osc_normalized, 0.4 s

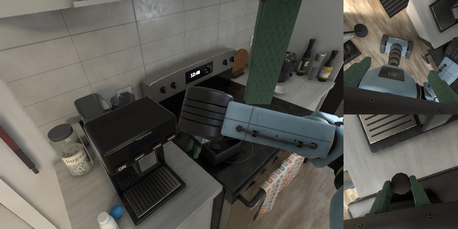R 363 -440 88, 19 15 -97, 61 -79 0, 35. L 292 -6 602, 0 0 -100, 0 -100 0, 110. Camera 342 71 679, 15 -78 -60, -99 -12 -8

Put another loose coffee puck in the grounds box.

[-0.231, -0.118, 0.102, -0.025, 0.020, 0.550, 0.42, 0.000, 0.000, 0.000, 0.000, 0.000, 0.000, -1.00]
